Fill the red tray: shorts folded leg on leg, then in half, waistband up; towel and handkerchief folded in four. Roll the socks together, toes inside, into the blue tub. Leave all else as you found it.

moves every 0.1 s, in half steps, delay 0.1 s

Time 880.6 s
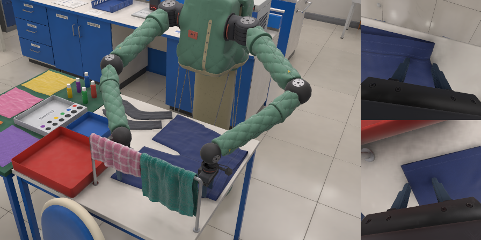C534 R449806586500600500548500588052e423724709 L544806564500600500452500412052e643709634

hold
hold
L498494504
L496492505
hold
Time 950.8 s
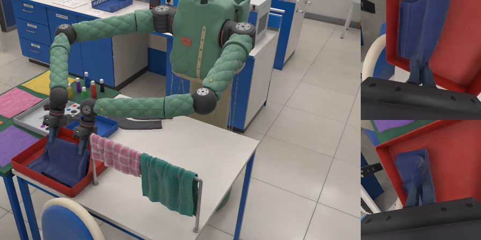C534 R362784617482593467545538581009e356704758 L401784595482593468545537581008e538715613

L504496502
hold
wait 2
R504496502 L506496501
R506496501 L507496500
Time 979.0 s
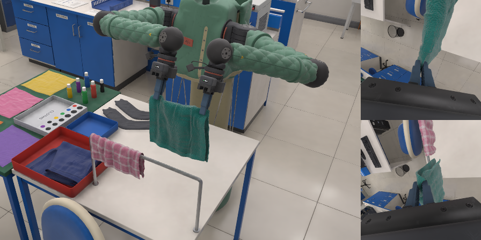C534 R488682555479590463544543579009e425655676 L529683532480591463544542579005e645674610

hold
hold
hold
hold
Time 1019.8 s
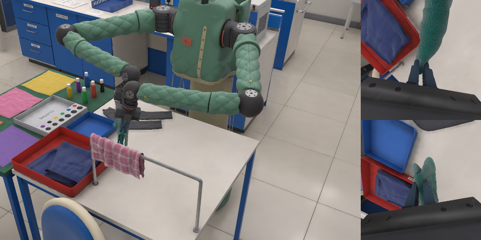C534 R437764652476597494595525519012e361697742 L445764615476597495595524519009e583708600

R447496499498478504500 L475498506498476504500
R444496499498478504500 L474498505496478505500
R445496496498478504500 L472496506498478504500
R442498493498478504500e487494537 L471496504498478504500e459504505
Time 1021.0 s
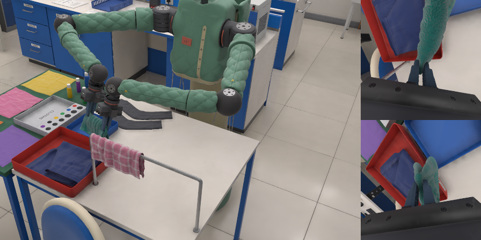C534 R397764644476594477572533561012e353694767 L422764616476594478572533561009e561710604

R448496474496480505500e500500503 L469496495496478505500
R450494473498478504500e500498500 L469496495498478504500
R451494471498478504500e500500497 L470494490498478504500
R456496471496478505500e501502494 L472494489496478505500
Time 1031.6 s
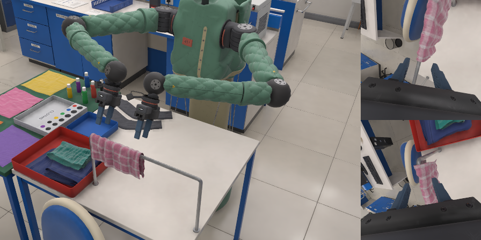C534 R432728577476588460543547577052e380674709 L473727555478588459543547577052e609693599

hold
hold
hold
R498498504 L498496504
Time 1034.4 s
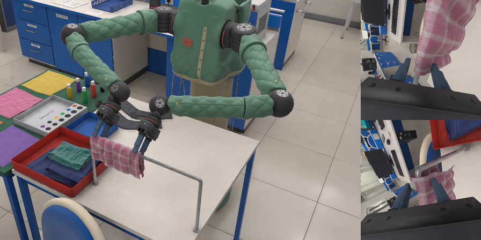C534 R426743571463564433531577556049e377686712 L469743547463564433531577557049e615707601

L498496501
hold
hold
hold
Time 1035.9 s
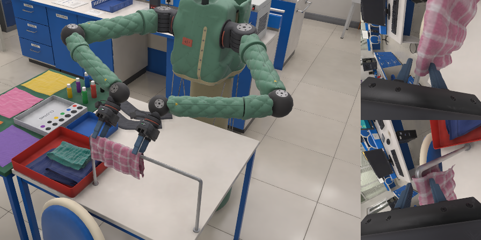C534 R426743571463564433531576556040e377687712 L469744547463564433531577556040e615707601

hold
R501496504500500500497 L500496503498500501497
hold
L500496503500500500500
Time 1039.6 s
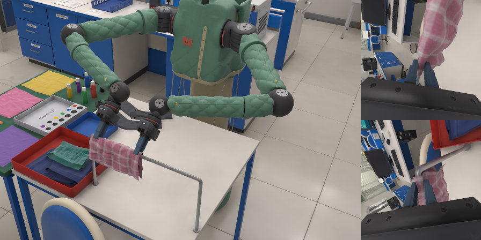C534 R426743571463564433531577556016e377686713 L469743547463564433531577556016e615706601

L500494507
R500494507 L500492507
R500494507 L502494506
R500494507 L502494506
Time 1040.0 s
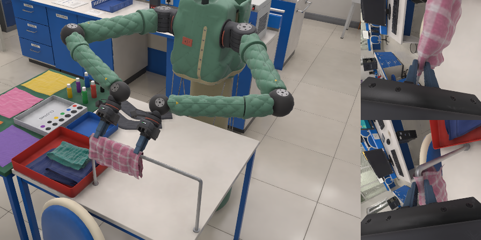C534 R426742572463564433531576556016e376686713 L469742548463564433531577556015e616706601

R501494504 L501496504500500500497
R500496503500500500497 L500496503
R500496503 L500496503
R499496506 L501496504500500500497
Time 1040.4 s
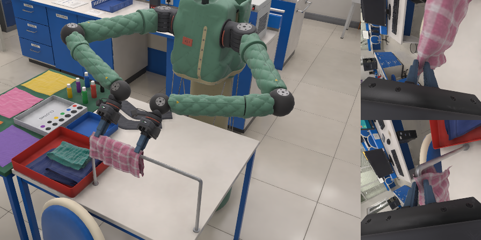C534 R427742572463564433531576556014e376686713 L470742549463564433531577556013e616706601

L501494504
R500496503500500500497 L501496504500500500497
R501496504
R501496504 L500496503
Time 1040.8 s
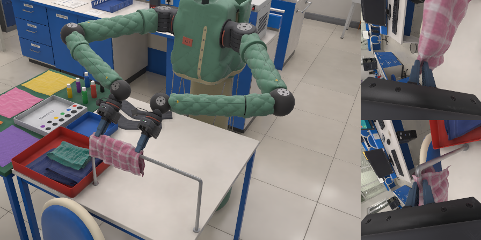C534 R427741573463564433531576556010e376686713 L470741549463564433531577556006e616706601

R499496506
R499494506 L500496503
L499494506
R501494504 L499494506
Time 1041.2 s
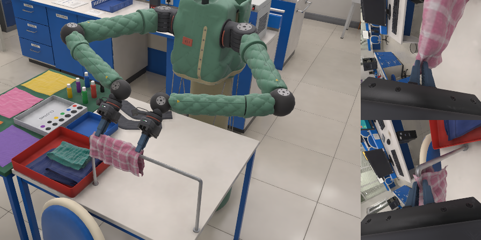C534 R427741573463565433531576556010e376685713 L470741549463564433531577556006e617706601

R502494506 L501494504
L501494504500500500497
R501494504 L499494506
R501494504 L499494506
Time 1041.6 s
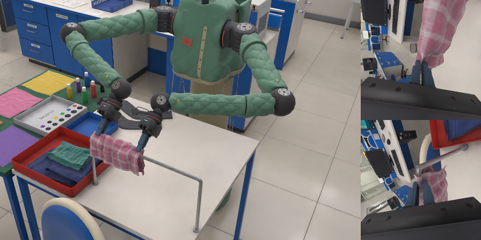C534 R427741573463565433531576556010e376685714 L470741550463564433531577556003e617705601

L501498504
R499496506 L501496504
hold
L499494506500500500508
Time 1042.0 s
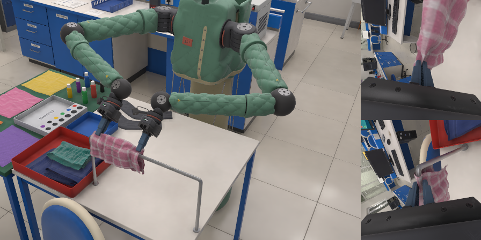C534 R427740574463565433531576556010e376685714 L471741550463564433531577556002e617705601

R501496504
L500496503
hold
hold
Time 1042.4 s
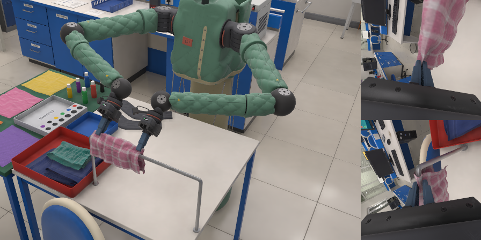C534 R427740574463564433531576556010e376685714 L471740550463564433531577556002e617705602

hold
hold
hold
hold
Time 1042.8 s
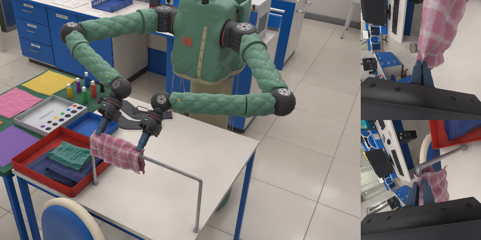C534 R427740574463565433531576556010e376685714 L471740550463564433531577556002e617705602

R500496503500500500495 L498496504500500500490
R500498503500500500495
hold
hold
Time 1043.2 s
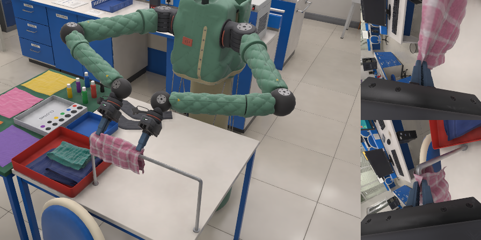C534 R427740574463565433531576557008e376685714 L471740550463564433531577557002e617705601

hold
hold
hold
hold
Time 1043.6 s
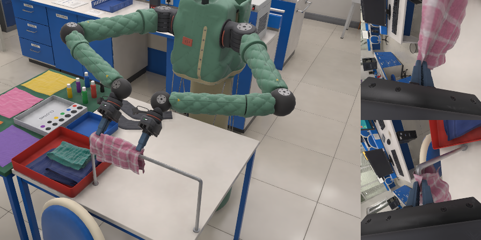C534 R427740574463565433531576557008e376685714 L471740550463564433531577557002e617705601

hold
R501490504 L501490504
R500482507503500498500 L502484506503500498500
R502472509506500495500 L502474506506502495500
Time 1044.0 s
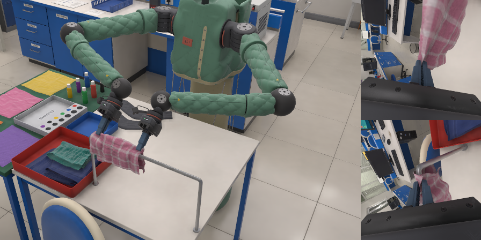C534 R428739574464565434531576557008e376684714 L471739551463565434531576557002e617705601

R503464510508500494500e507482492 L503466508507502492500e481478494
R503456510511500494500e508476491 L503456510508502491500e481472494
R503452510512500493500e508476491 L503452510511502492500e478472494
R502448509514500492500 L503448508514502492500e475470493
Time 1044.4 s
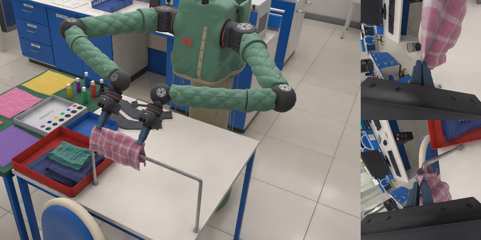C534 R428731576467572439535570563008e376678714 L472731552466571439536570561002e616698601

R502448509514500492500 L503446508514502492500
R502448509514500492500 L503446508513500490500
R502448509514500492500e512478486 L502448509513500490500
R501454512514500492500e512480486 L502452513513502490500
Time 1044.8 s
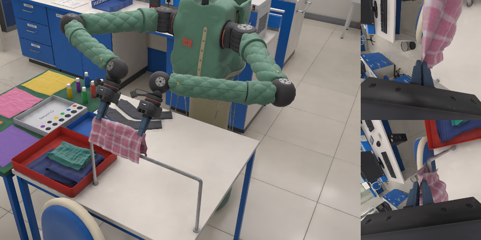C534 R429721577471580447538561570008e377672714 L472721553471579446541561568002e613691600

R506456515512500493500e512486486 L506456515514502492500
R511462524512500493500e510490490 L511462522514500492500
R514462529512500493500 L514464529511502492500
R515468534511500494500 L517468532511502492500
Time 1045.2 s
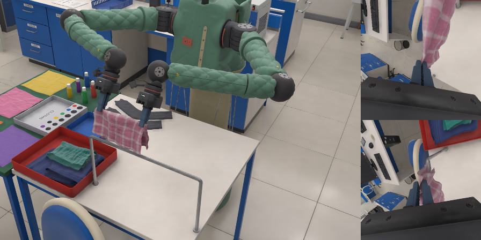C534 R431712581475586455541552575008e378667714 L475713557475586455545552572002e612686600

R514476532509500496500 L515472531510500493500
R512482526506500495500 L512482526506500495500
R507486520505500496500 L507488520505500496500
R503494510503500498500 L503494510
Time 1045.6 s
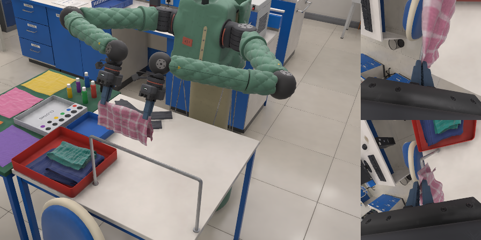C534 R434709586478589459543546578008e377665716 L478709562478589460547546575002e613684600

R499496506
hold
L501496504
hold
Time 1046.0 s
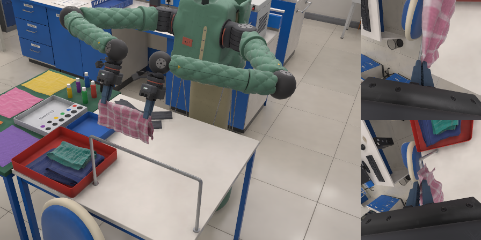C534 R433709586479589460543546578008e377665716 L478709562478589460548546575002e613684600

hold
hold
L501496504
R500496503
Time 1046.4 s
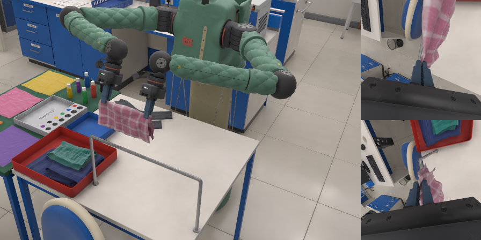C534 R433709586479589460543546578008e377665716 L478709562478589460547546575002e613684600

hold
R501496504
hold
hold
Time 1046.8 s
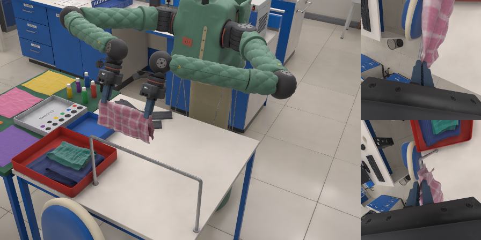C534 R434709586479589460543546578008e377665716 L478709562478589460547546575002e613684600

hold
hold
hold
hold
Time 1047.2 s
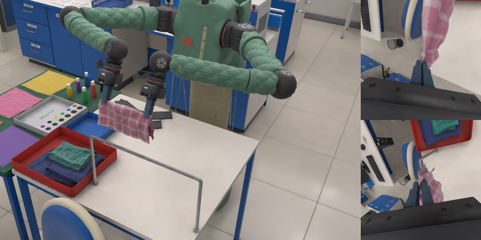C534 R434709586479589460543546578008e377665716 L478709562478589460547546575002e613684600

hold
R502504506 L504502505
R508512507 L508510507
R513522508 L512522509502502499500
R516530508502500499500 L516530508
R520542510e510522480 L522540509e512522499
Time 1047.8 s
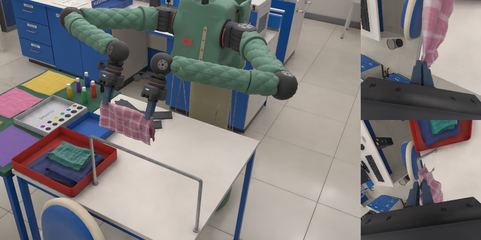C534 R436712587479589460543546578008e377667715 L480713563478589461548545575002e616687600

R526548511503500500500 L524544509502500499500e517524502
R526548511 L524548509e516526501
R524548509502500499500 L524548509
R523548508502500499500 L523546508502502499500
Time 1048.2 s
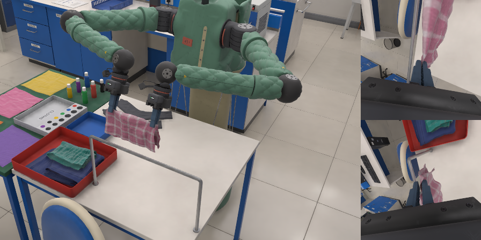C534 R441723589479590461543544579008e378671713 L485723564479590461549544575002e622691602

R524550509 L523548508
R523550508502500499500 L524550505502500499500
R522548506 L524550505502500499500
R522550503502500499500e515532476 L521550505e508522504
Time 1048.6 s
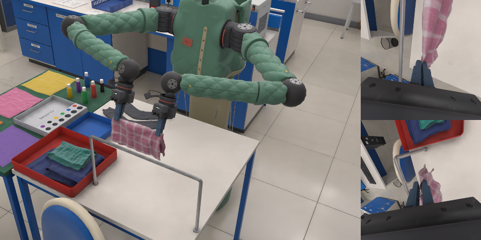C534 R446736590479590463543543579008e380677710 L491736565479590463550543576002e627696603

R521550502e517528475 L521548502502500499500
R520550500 L523548501
R522552499 L523552501
R523552498 L522550496
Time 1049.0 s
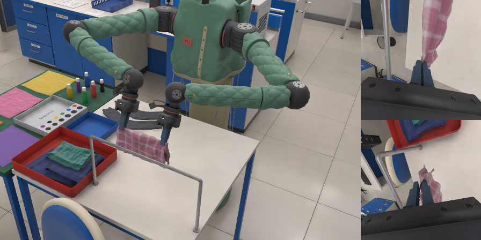C534 R451746589480591463543542580008e382682706 L495746564480591463550542576002e632700605

R522552496 L524552495
R522552496 L522550496
R523552498e523532473 L520552497e506524505
R520550500 L519548498e505518504
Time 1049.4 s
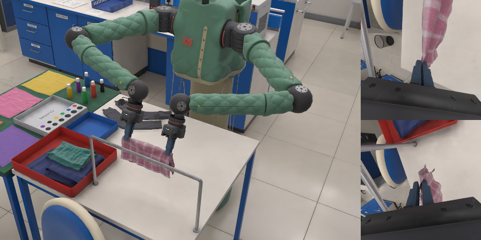C534 R456758587480591463543542580008e385689702 L500758563479591463550542576002e636705607

R518546501 L518548501
R516550505 L518550504
R513548508 L515546506
R514546515 L515544516
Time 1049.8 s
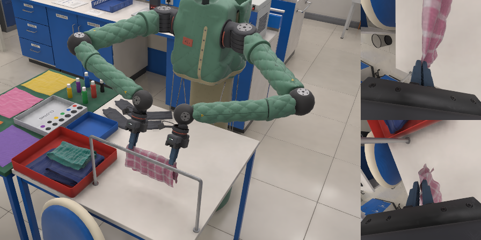C534 R460769587480591463543542580008e387695700 L504769562479591463550542576002e640709608

R518546524e513528488 L518546524
R521544532e511528492 L520544530e510518507
R523538535 L522542536
R520538537 L520536537
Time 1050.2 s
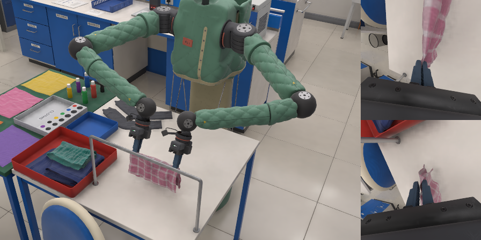C534 R464779592479591463543542580008e388700700 L508779567479591463550542576002e644712611

R520540540 L520538540
R519534538 L519534538
R521534542 L521532542
R521532545e506524498 L522532543e510512507
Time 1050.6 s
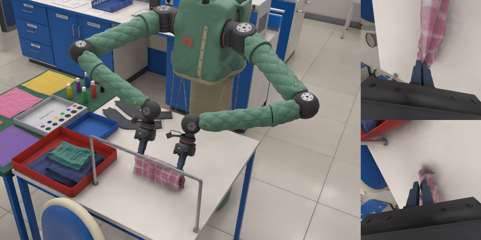C534 R468788600480591463543542579008e387705701 L513787575479591463550542576002e648716613

R521530545e506522498 L522530543
R521528545e506522498 L522530543
R521530545 L522530546
R522530543 L522530546
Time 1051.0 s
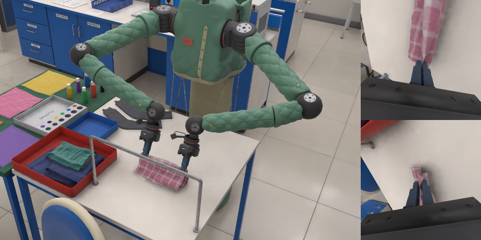C534 R474796610480591463543542579008e387709702 L519796585479591463550542576002e653718616

R523530545 L522530546
R523530548 L523530545
R522528546 L523526545
R522524546502500499500 L523522545502500499500e512508509
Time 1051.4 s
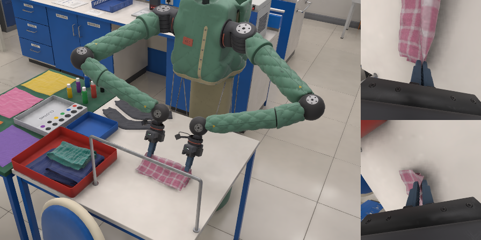C534 R478802618480591463543542580008e387715703 L523802593479591463550542576002e657722619

R525520547504500499500 L523520548503502498500e510504507
R522514543506502498500 L521516542505500496500e506506505
R519512538505502496500 L519512538505500496500e505506504
R514506529505500496500 L514506529505500496500
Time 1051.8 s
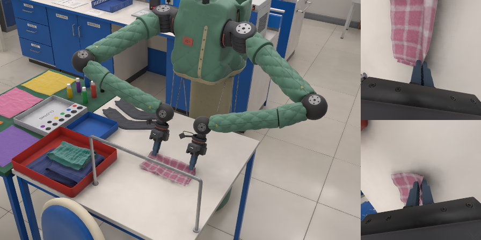C534 R483806627480592466545540580008e388718703 L528806602481592466551539577002e660722621

R508504521 L511502522
R504500512
L501498504
hold
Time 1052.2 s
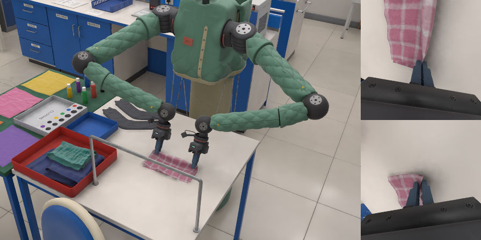C534 R485807631482593467545538581008e388719704 L530807606482593467551538577002e661722622

hold
hold
hold
R498498501 L498498501
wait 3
R500498503503500498500 L500500503504500499500
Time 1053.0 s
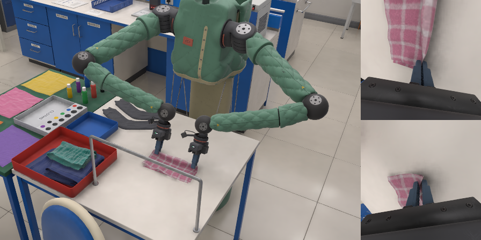C534 R485808631482593467545538581008e388719704 L530807605482593467551538577002e661722622

R500500503508500494500 L500502503509500496500
R500500503512500493500e502496496 L498502504514500492500
R502500506516500491512 L500502507517500490518
R506498511517500490500 L506500511517500490500
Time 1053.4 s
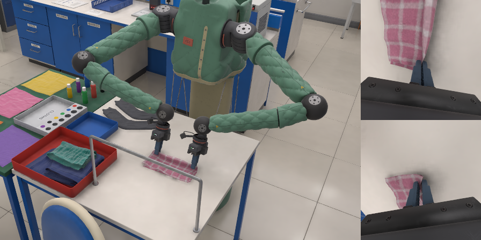C534 R485808631486596475546528584008e388719704 L530808606486596476553528580008e659722620

R506498515517500490532 L508498517517500490532
R510496520517500490500 L509496523517500490500
R512496526516500491500 L512496526516500491500
R513498528516500491500 L513498528516504491500e490494493
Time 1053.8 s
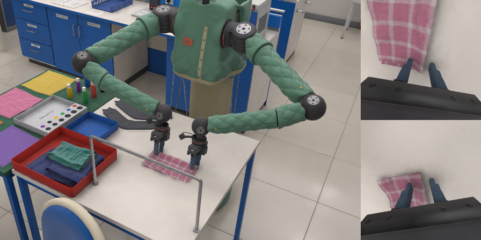C534 R488808635494599489548512587040e387720705 L533808610494599489555512583040e658721619

R513500528516500491500 L512500526516506491500
R510500520511502494500 L508498517512508493500
R506496511506506498500 L504496509506508495500
R504488505502510499500 L501488504503510498500
